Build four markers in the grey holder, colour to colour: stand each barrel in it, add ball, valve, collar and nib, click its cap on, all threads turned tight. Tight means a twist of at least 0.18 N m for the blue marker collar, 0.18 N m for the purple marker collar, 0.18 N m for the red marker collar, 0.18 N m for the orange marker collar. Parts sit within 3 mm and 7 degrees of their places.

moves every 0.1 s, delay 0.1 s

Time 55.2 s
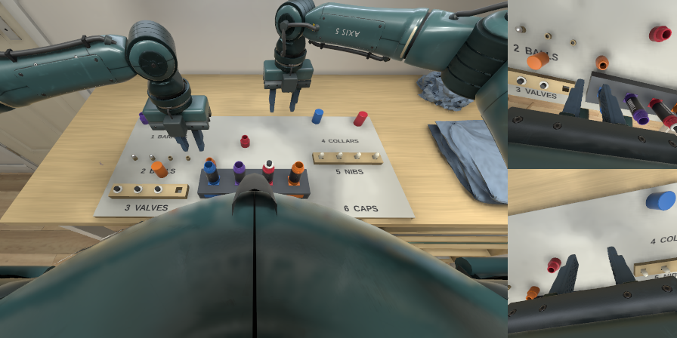C557 R516593358500600501600500509046e573531312 L459591323500600500600500499026e388539292 E500557

R458514481500487500500 L450510514e476498473
R460514482500488500500 L450511513e478496473
R465514484500489500500 L452512513e482501475
R475513489500492501500 L458518511501500501500e487504480
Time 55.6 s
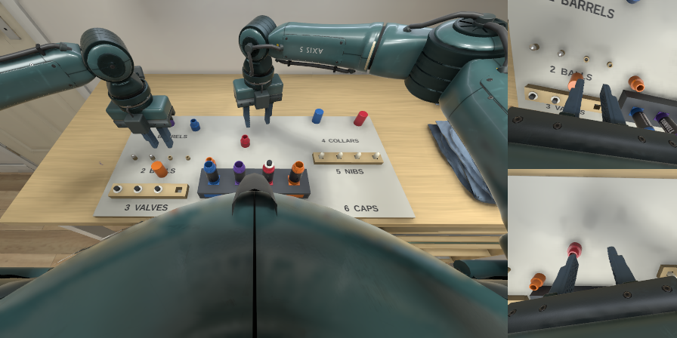C557 R498598350500600501596499527046e562535313 L437595329501600499600499499026e378538280 E500557

R485511494500495501500 L467523509
R494507497 L481523506
L492519503
L499512500
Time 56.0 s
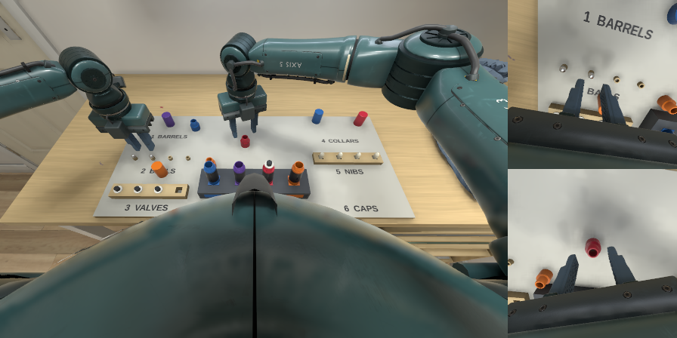C557 R493603348500600501594500534046e559537313 L426605332500600500600500499026e376541276 E500557

L500504500
hold
hold
R501506500
R502514500
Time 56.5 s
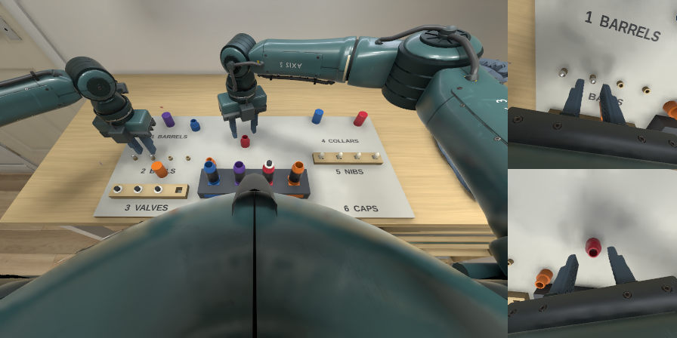C557 R493603348499600501594500534046e559537314 L425607332500600500600500499026e376541276 E500557

R501520500
R500522500
R500519499
R500513500
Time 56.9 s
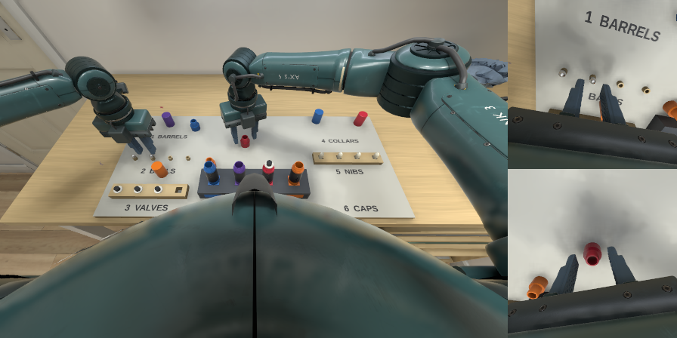C557 R493611348500600501594500534046e558541313 L425607332500600500600500499026e376541276 E500557

R500507500
hold
hold
R500500500500500500460
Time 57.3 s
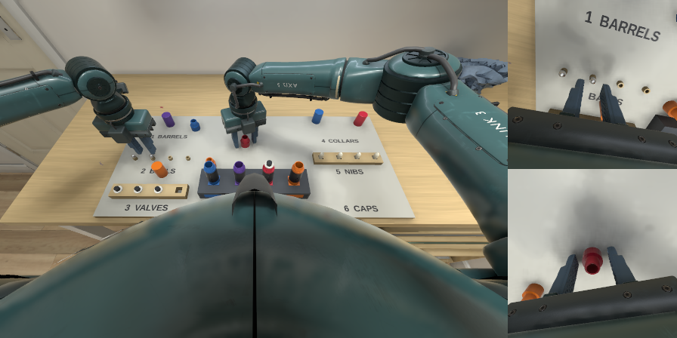C557 R493614348499600501594500534046e558542313 L425607332500600500600500499026e376541276 E500557

R500500500500500500460
R500500500500500500460
R500500500500500500463
hold
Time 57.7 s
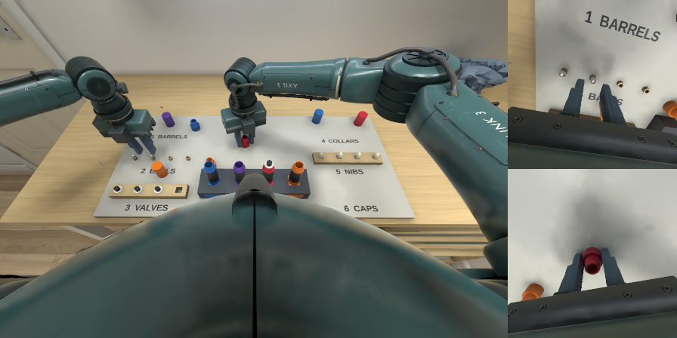C557 R493614348499600501594500534028e558542313 L425607332500600500600500499026e376541276 E500557

hold
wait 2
R500490500
R501479499
R502465497500499500500
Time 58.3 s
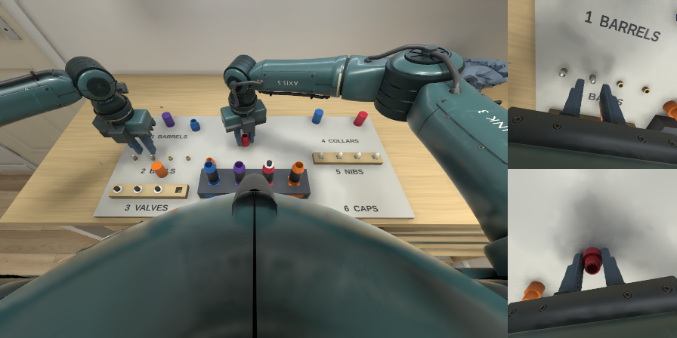C557 R493609347500600501594500534028e559540313 L425607332500600500600500499026e376541276 E500557

R502457495e507473502
R504452489500497499500
R508454481499495499500 L500500500
R512462471499492500500
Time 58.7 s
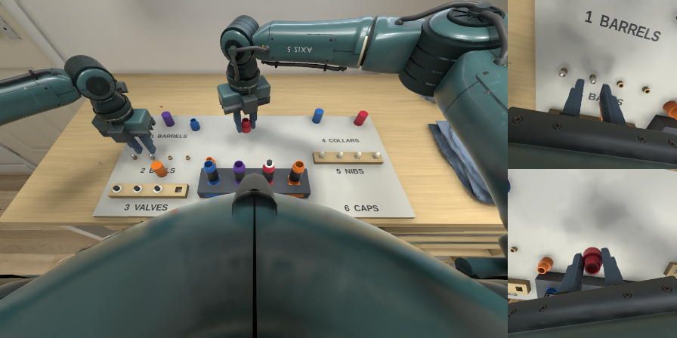C557 R495590342500600501593500538028e564528313 L425606332500600500600500499026e376541276 E500557

R516472463500490500500
R518482457500488500500
R519489454499487500500
R518494455499487500500
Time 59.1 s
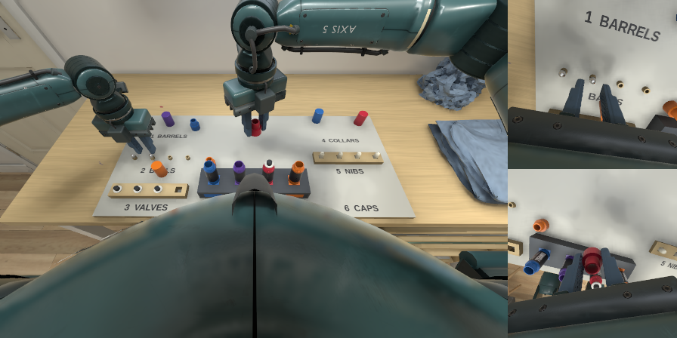C557 R502581325499600501585500553028e576523310 L425606332500600500600500499026e376541276 E500557

R517496459499489500500
R512501469499492500500
R507504481499495500500
R503504491
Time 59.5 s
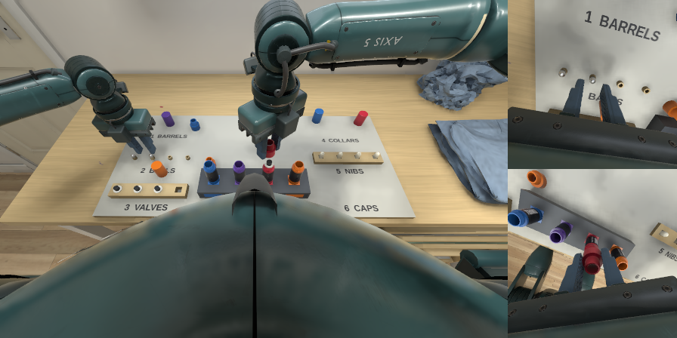C557 R508580311499600501577500563028e583522308 L425606332500600500600500499026e376541276 E500557

R501502497500499499500
hold
R500500500500500500500
R500501500
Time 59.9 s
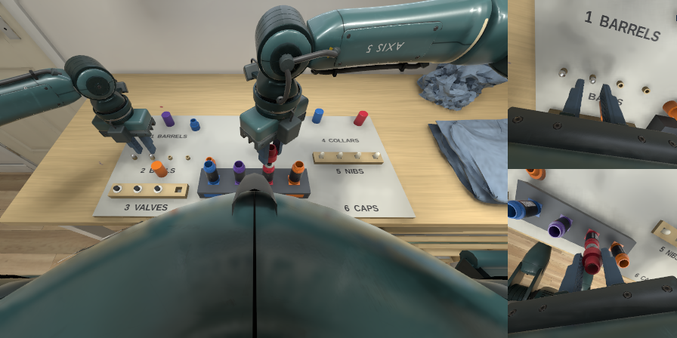C557 R508581310500600501577499564028e583522308 L425606332500600500600500499026e376541276 E500557

R499506500
R499511500
R499515500
R500516500
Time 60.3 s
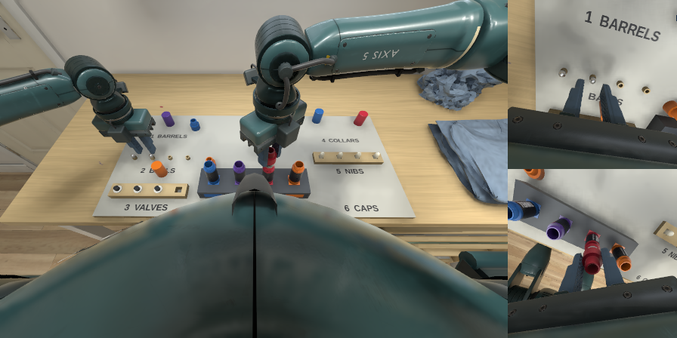C557 R508585310500600500577500564028e583525309 L425606332500600500600500499026e376541276 E500557

R500513500
R500510500500503500500
R500506500500522500500
R501504500500542500500e499499500
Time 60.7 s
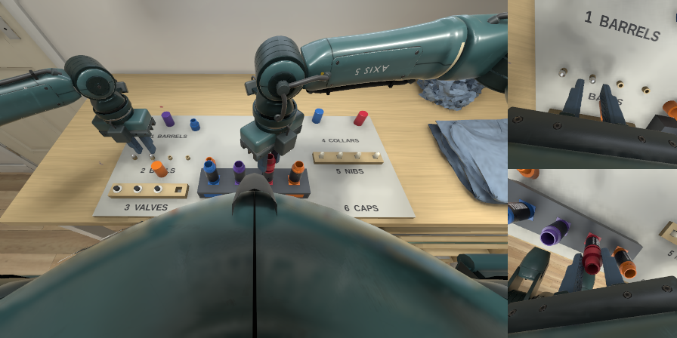C557 R508589311500600501584500553028e583527309 L425606332500600500600500499026e376541276 E500557

R501504501500551500500e500498500
R501504500500553500500e500499500
R501504500500554500500e500501500
R501504500500554500500e500501500
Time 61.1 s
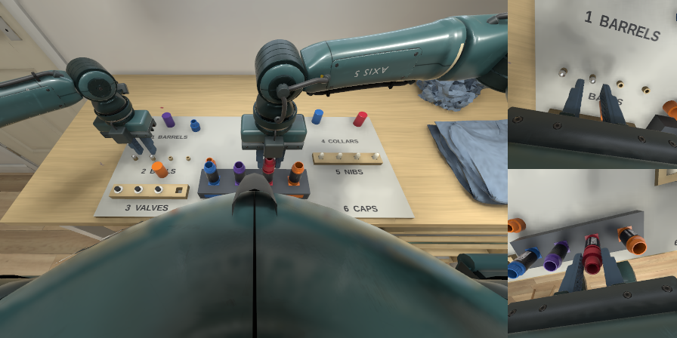C557 R508589311500600501598500480028e583526309 L425607332500600500600500499026e376541276 E500557

R501504500499554500500e500500500
R501504500500554501500e502498499
R501504500500554500500
R501504500500554500500
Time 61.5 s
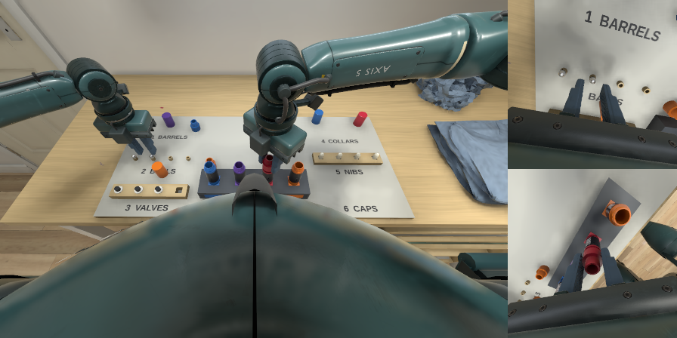C557 R508589311500600501555501417028e583525309 L425607332500600500600500499026e376541276 E500557

R500504500500554500500
R500504500500554500500
R500504500500554500500
R500504500500554500500e500498500
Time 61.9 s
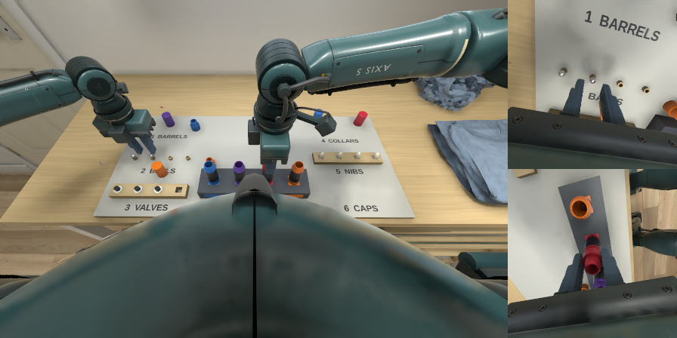C557 R508589310500600501480501402028e583525309 L425607332500600500600500499026e376541276 E500557

R500504500500554500500e500497500
R500504500500554500500e500498500
R500504500500554500500
R500504500500554500500
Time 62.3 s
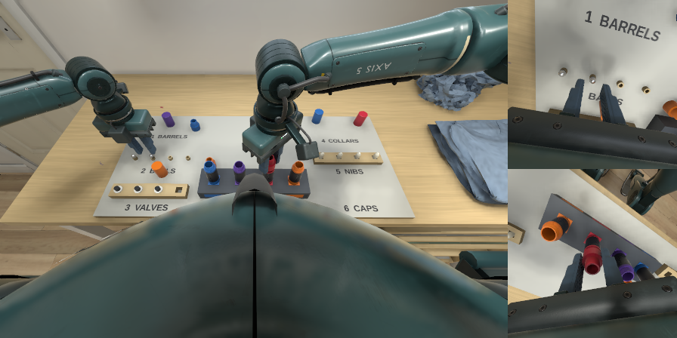C557 R508589310500600501416501445028e582524309 L425607332500600500600500499026e376541276 E500557

R500504500500554500500
R499504500500554501500
R499504500500554500500
R500504500500554500500e499497500
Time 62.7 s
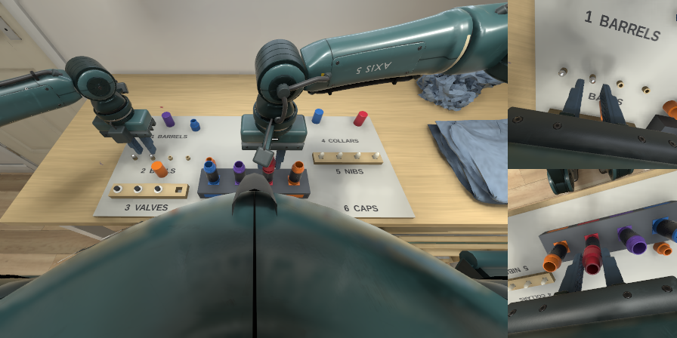C557 R508589310500600501402500521028e582523309 L425607332500600500600500499026e376541276 E500557

R500504500500554500500e499496500
R500504501500554500500e499498500
R500504501500554500500e500498500
R500504501500551500500
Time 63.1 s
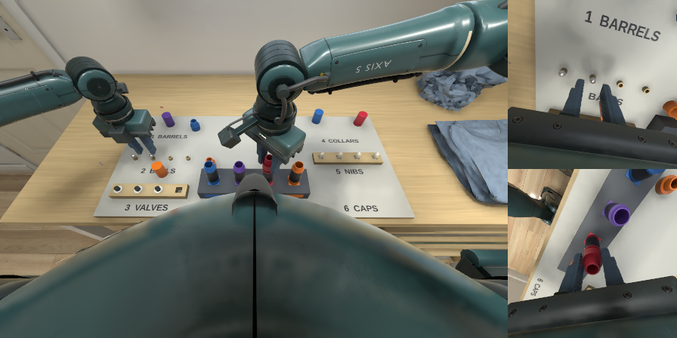C557 R508589310500600501446499584028e582521309 L425607332500600500600500499026e376541276 E500557

R500504500500532500500
R500504500500512500500
hold
hold
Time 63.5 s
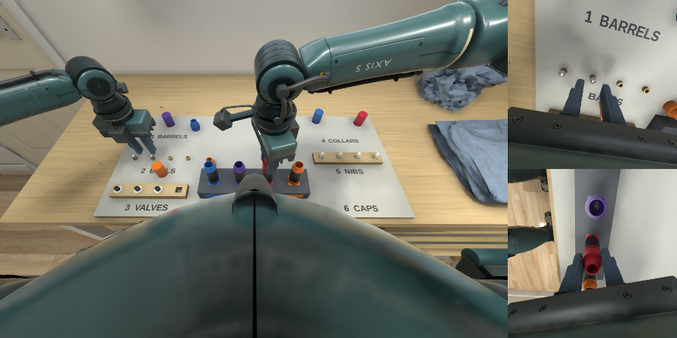C557 R508589310500600501471499596028e582521309 L425607332500600500600500499026e376541276 E500557

R500504500500499500516
R500504500500498500500
R500503500500493500500
R500500500500485501500
R500499500500469500500
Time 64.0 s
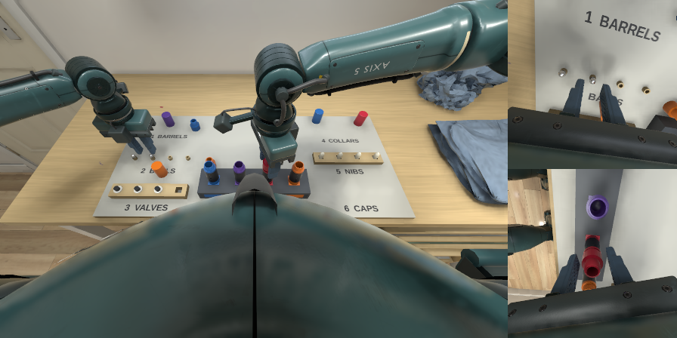C557 R508590310500600501464499593044e582522309 L425607332500600500600500499026e376541276 E500557

R500500501500454500500
R500500501500447500500
R500500500500446500500
R500499500500446500500
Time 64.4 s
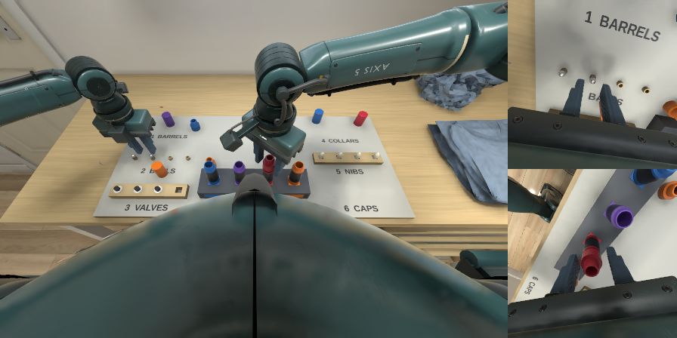C557 R508590310500600501414499551044e582523309 L425607332500600500600500499026e376541276 E500557

R500500500500446500500e500500500
R500500500500446500500
R500500500500446500500
R500500500500446500500
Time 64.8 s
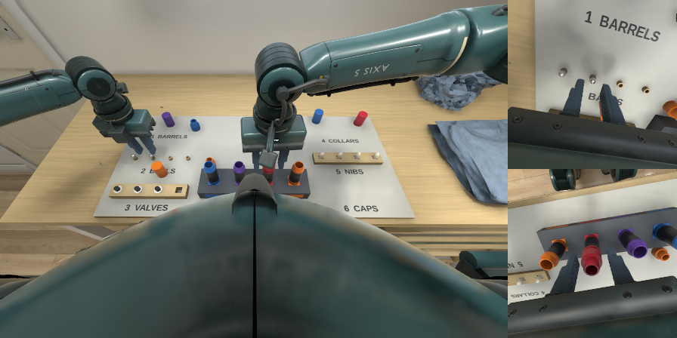C557 R508590310500600501404500474044e582524309 L425607332500600500600500499026e376541276 E500557

R501500500500446500500
R500500500500445500500
R500500500500445500500e500499500
R500500500500446500500
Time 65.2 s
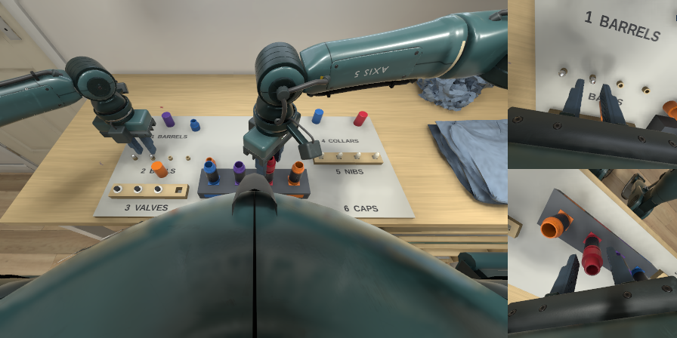C557 R508590310500600501452500412044e582525309 L425607332500600500600500499026e376541276 E500557

R500500500500446500500
R500500500500446500500
R500499501500446500500
R500500500500445500500
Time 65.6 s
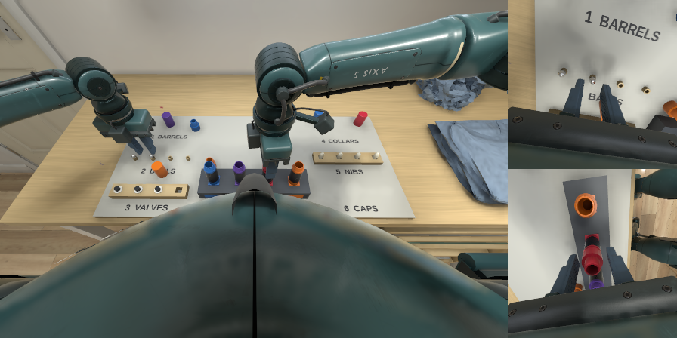C557 R508590310500600501530501405044e582526309 L425607332500600500600500499026e376541276 E500557

R500500500500445500500
R500500500500446500500e500500500
R500500500500446500500
R500500500500446500500
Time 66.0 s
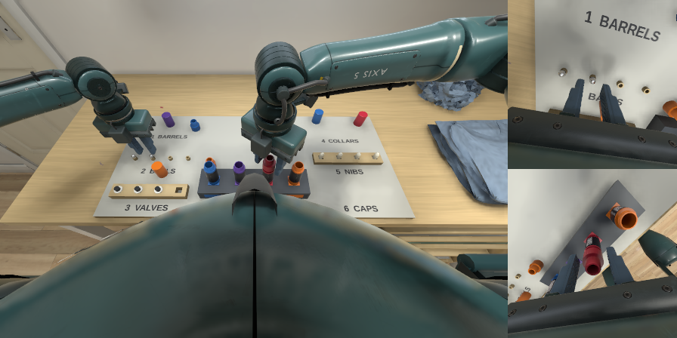C557 R508590310500600501590501455044e583527309 L425607332500600500600500499026e376541276 E500557

R501500500500446500500
R501500500500446500500
R500500500500445500500e498500500
R499500500500445500500
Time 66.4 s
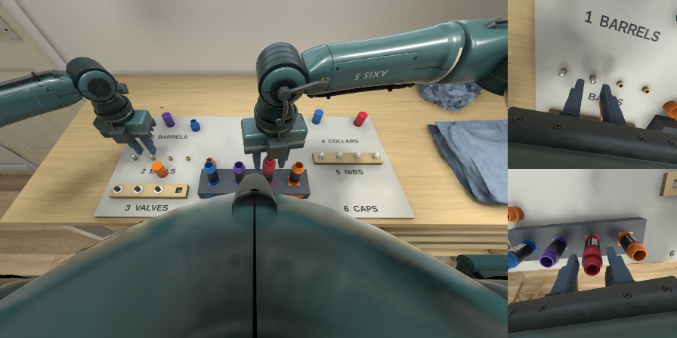C557 R508590310499600501594500534044e583528309 L425607332500600500600500499026e376541276 E500557

R500499500500446500500
R500499500500446500500
R500500500500449500460
R500500500500466500460
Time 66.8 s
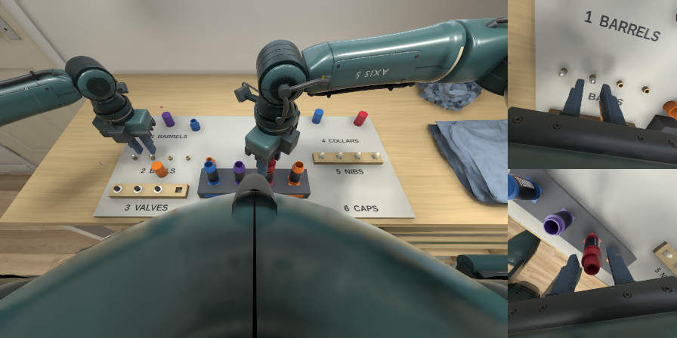C557 R508590310499600501541500591044e583528309 L425607332500600500600500499026e376541276 E500557

R500500500500484500460e499497500
R500500500500495499465
hold
hold
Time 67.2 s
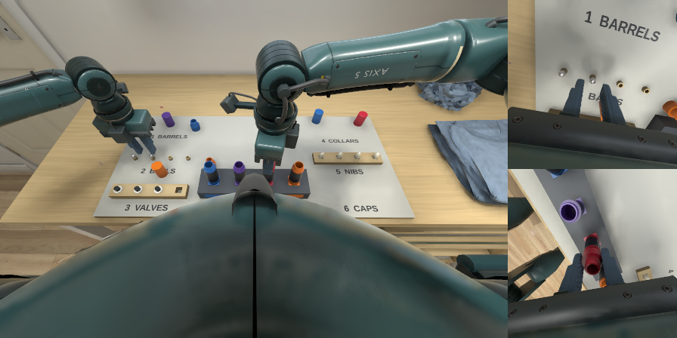C557 R508590310500600500519500598028e583527309 L425607332500600500600500499026e376541276 E500557

hold
hold
hold
R501501500500523500500
R501501500500546500500
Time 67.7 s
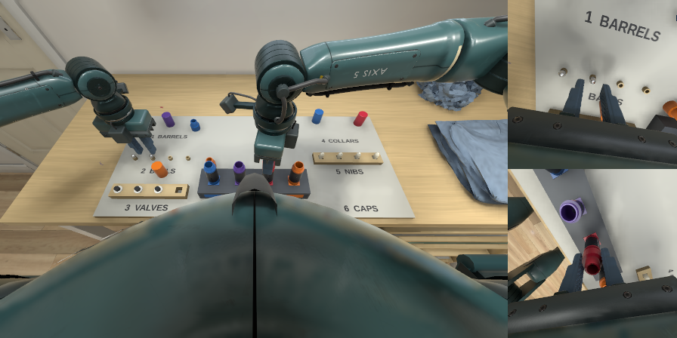C557 R508590310500600500532500595028e583527309 L425607332500600500600500499026e376541276 E500557

R500501500500555500500
R500501500500556500500
R500501500500556500500e498497500
R500501500500556500500
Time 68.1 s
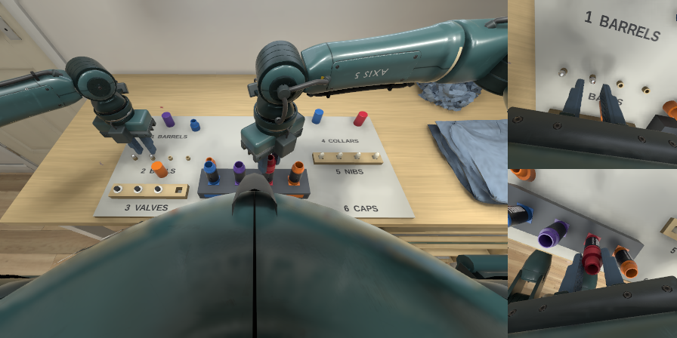C557 R508590310500600501591500541028e583527309 L425607332500600500600500499026e376541276 E500557

R500501500500556500500
R500501500500556500500
R500501500500556500500
R500501500500556500500e499498500
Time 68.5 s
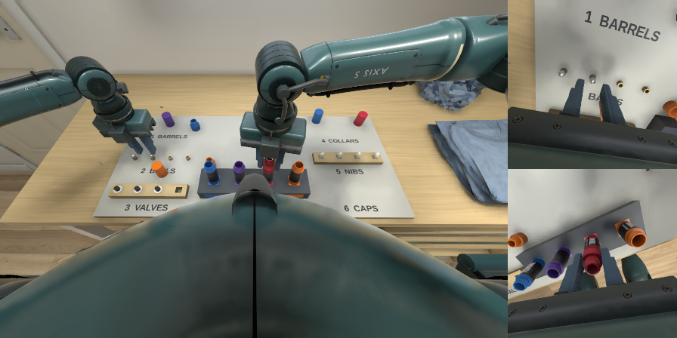C557 R508590310500600501592500461028e583527309 L425607332500600500600500499026e376541276 E500557

R500501500500556501500
R500501501500556501500
R500501501500556500500e499498500
R499501501500556500500
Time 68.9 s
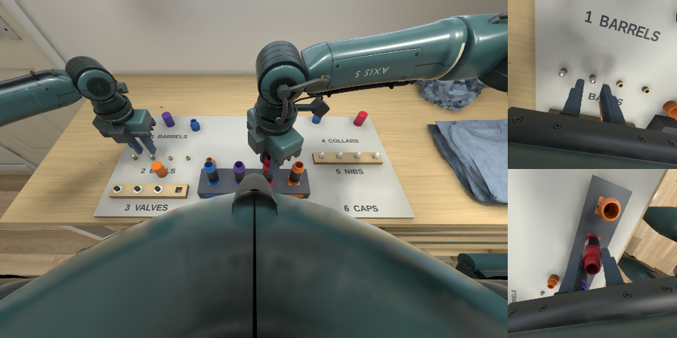C557 R508590310500600500534500406028e583526309 L425607332500600500600500499026e376541276 E500557

R499501500501556500500
R500501501501556500500
R500501501501556500500e499496500
R500501501501556500500
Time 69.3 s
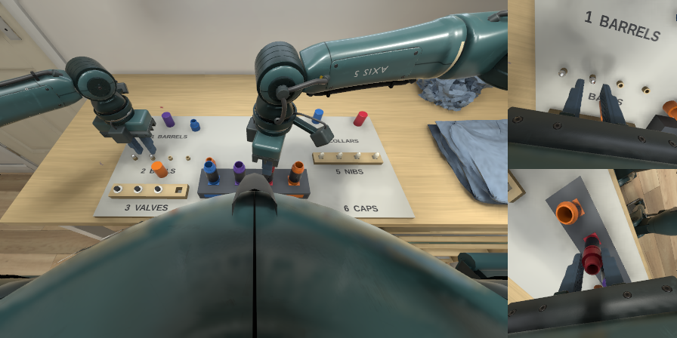C557 R508590310500600500453500412028e582525309 L425607332500600500600500499026e376541276 E500557

R500501501501556500500
R500501501501556500500
R500501501501556500500e501495499
R500501501500556500500
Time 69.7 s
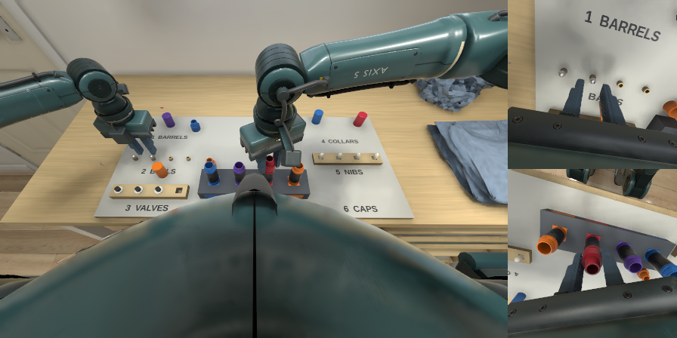C557 R508590310500600500403500474028e582524309 L425607332500600500600500499026e376541276 E500557

R500501501500556500500
R500501501500556500500
R500501501500556500500
R500501501500556500500
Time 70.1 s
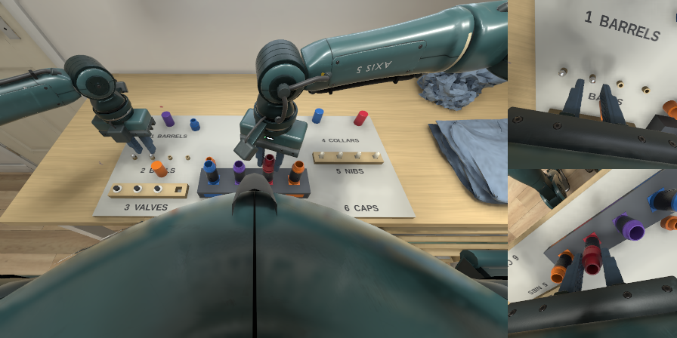C557 R508590310500600500416500554028e582523309 L425606332500600500600500499026e376541276 E500557

R500501500500556500500
R500501500500553500500e498495500
R500501501500534500500
hold
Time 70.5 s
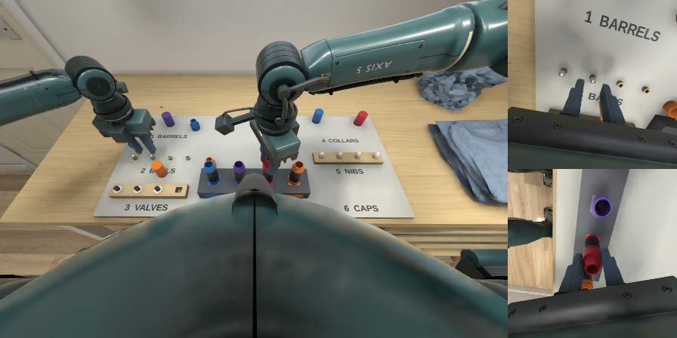C557 R508590310500600500470500595028e582522309 L425607332500600500600500499026e376541276 E500557

hold
hold
R500500500501499500516
R500500500501497500500
R500500500500492500500
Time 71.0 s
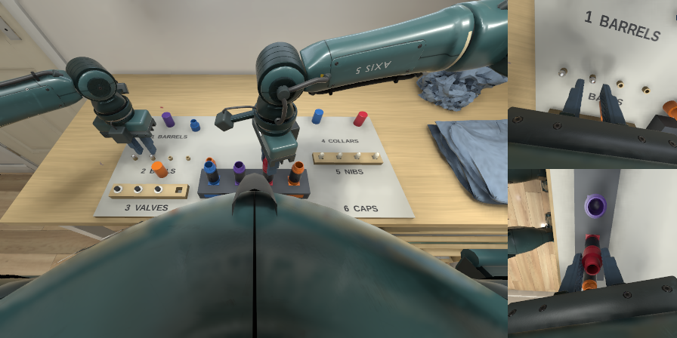C557 R508590310500600501471499596034e582522309 L425607332500600500600500499026e376541276 E500557

R500500500500484500500
R500500500500469500500
R500500500500455500500
R500500500500448500500
